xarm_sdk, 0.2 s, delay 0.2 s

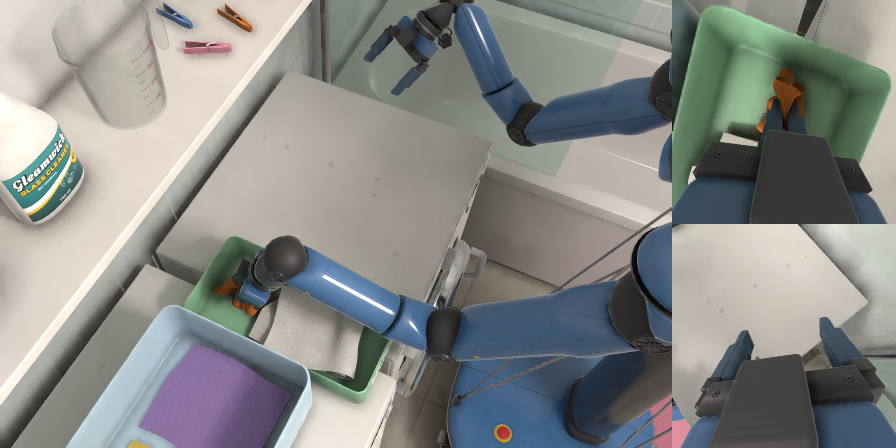R 629 -290 999, 49 51 -71, 82 -54 17, 94. L 719 267 881, 47 4 -88, 9 -100 0, 10. Base. Camera 342 693 1995, 20 -49 -85, -93 -38 0
right.set_servo_cartesian([629.2, -290.3, 998.7, 166.3, -43.3, 66.1])
right.set_gripper_position(850)
left.set_servo_cartesian([718.7, 266.6, 880.7, 179.7, -27.9, 5.1])
left.set_gripper_position(95)
base.move(0.0, 0.0, 0.0)

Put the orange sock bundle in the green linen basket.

right.set_servo_cartesian([629.4, -290.4, 998.5, 166.3, -43.3, 66.1])
left.set_servo_cartesian([719.1, 266.4, 880.1, 179.8, -27.9, 5.1])
left.set_gripper_position(230)
base.move(-0.1, 0.0, 0.0)
